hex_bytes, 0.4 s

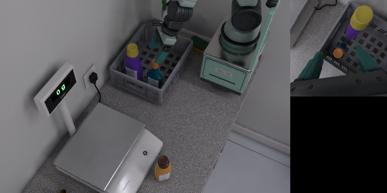R 30 1092 982, -39 91 -10, -25 0 97, 78. Camera 1334, -1 82 57, 100 1 0

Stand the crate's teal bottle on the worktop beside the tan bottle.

7D27FB87B8008008002A8
